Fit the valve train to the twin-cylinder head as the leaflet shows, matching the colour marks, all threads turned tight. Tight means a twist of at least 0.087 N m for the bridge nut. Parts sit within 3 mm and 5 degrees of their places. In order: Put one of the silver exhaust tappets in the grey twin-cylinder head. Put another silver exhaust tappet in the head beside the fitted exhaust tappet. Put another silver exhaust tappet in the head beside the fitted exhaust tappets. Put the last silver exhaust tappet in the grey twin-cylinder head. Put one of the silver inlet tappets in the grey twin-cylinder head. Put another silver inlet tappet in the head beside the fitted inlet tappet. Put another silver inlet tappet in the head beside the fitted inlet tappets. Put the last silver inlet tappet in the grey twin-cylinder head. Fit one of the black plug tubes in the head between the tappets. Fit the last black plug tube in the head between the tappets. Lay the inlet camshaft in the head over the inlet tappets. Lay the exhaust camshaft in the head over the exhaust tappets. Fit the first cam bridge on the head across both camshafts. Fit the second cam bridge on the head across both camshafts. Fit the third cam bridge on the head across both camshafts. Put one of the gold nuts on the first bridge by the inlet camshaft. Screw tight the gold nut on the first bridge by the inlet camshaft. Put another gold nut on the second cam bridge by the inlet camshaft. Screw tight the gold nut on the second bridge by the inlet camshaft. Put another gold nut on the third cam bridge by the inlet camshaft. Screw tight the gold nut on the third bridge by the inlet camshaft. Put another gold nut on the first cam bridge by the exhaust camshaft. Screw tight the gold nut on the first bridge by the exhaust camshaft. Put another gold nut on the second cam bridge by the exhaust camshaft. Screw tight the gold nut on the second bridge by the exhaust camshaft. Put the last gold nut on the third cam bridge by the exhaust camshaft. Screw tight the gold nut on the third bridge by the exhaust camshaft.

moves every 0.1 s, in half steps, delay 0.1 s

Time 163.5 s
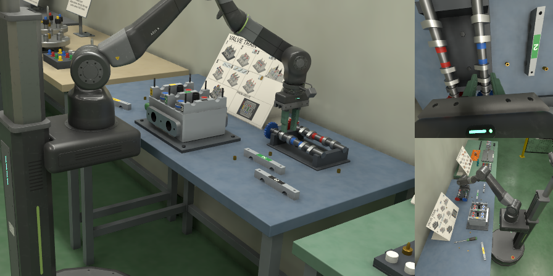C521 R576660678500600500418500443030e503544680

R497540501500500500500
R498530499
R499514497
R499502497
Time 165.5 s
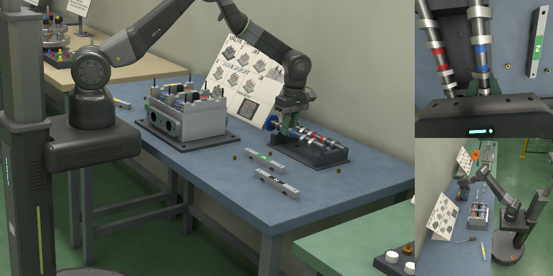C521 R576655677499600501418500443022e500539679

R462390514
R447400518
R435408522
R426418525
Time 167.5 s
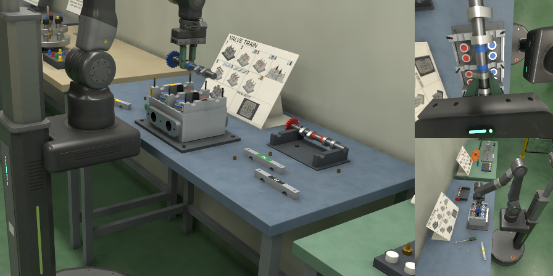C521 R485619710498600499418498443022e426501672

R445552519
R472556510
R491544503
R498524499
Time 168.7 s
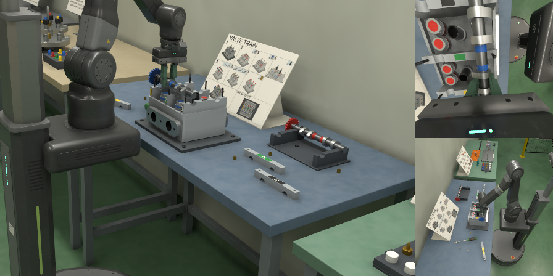C521 R475635714498600499418497443022e431503681

hold
hold
R499492497
R501494496
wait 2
R501492498
hold
R500494500
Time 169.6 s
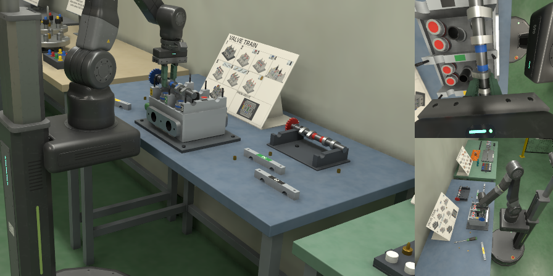C521 R475635713498600499418497443022e431503681

R500500500
R500502500
R501504498
R499504497
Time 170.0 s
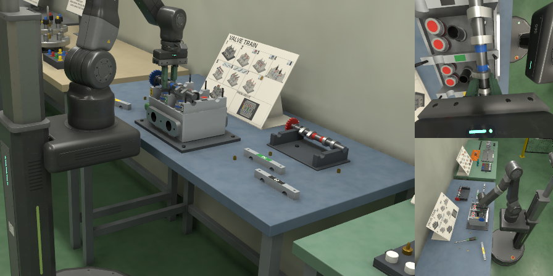C521 R476637714498600499418497443022e433503683

R499502497
R498500499
R498502499497498498500
R498504499
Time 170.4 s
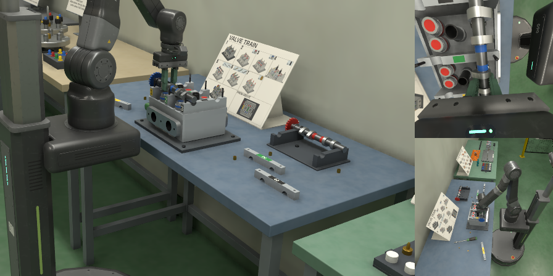C521 R476638714498600499418497443022e434503684

R501504498498500499500
R499504497
R499504497
R498500499
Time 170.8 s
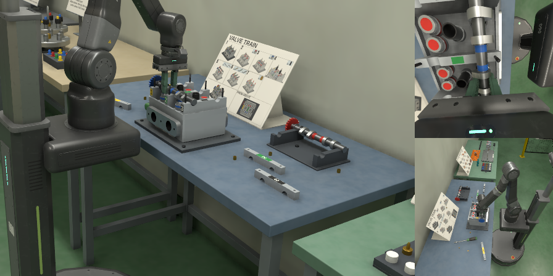C521 R476641713498600498418497443022e435504687

hold
hold
R498492499
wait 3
R501500498500500500510
R501500498500500500508
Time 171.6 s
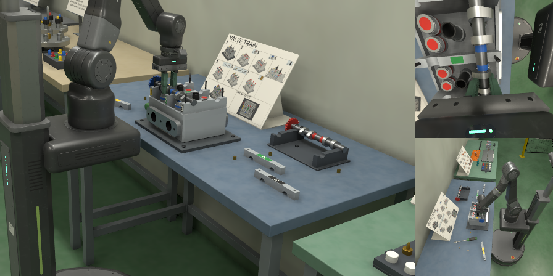C521 R476641714498600498418497443022e436504687

hold
hold
R498500499
R497500501
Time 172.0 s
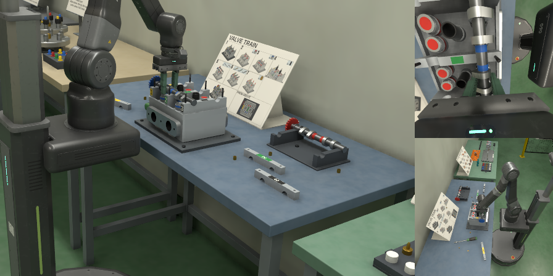C521 R476641714498600498418497443030e436504687

R497502501
hold
hold
hold
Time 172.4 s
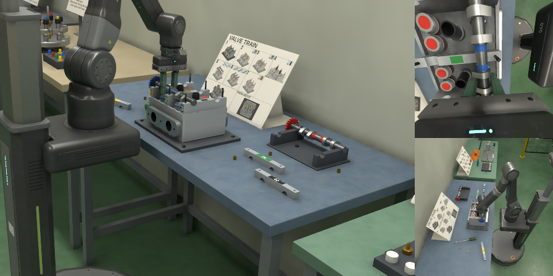C521 R475642714498600498418497443030e436505688

R498484499
R498468499
R501450498
R508442498
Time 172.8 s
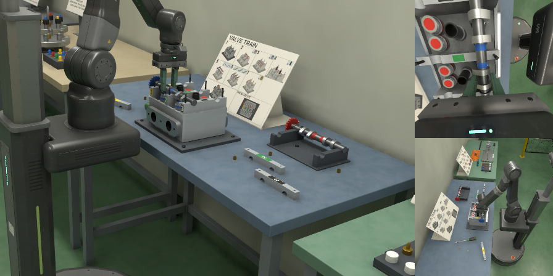C521 R475637714498600498418497443030e434504685

R533442493
R561450487
R588462483
R604476480500500500500
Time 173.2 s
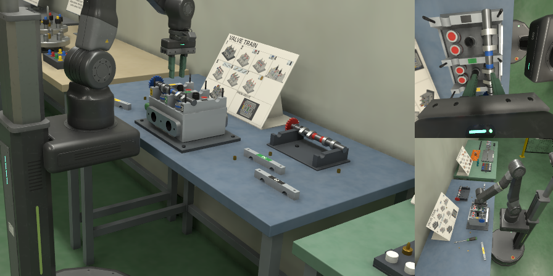C521 R487625712498600498418497443030e432502678

R611486477
R611492477
R610498479
R610504479499500497500
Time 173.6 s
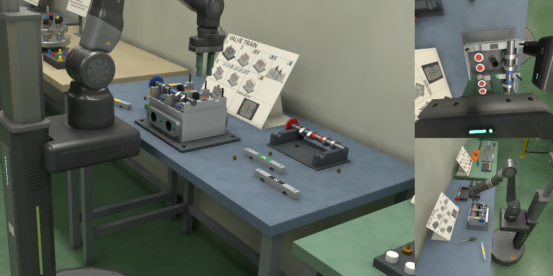C521 R508622707497600499418497443030e442504681

R611506477
R611508477
R610512479501500498500
R608516478
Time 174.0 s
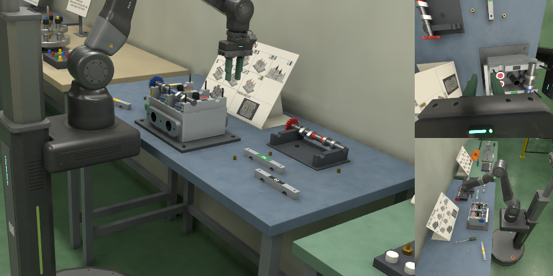C521 R536624702498600499418498443030e463512685

R608518478
R607520479499500497500
R604524480
R602526479
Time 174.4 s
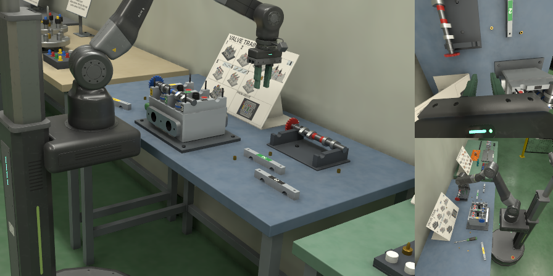C521 R556628698498600499418498443030e477520687

R602532479
R602538479
R599546481502500497500
R591552481
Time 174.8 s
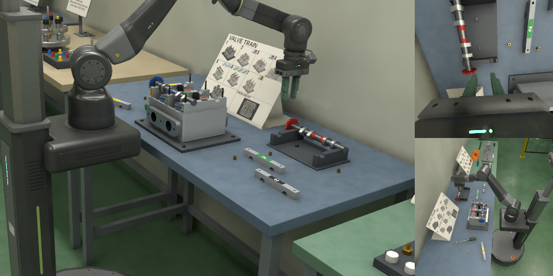C521 R582638693499600499418499443030e498540687

R574564486
R553572489
R527558496
R507536500
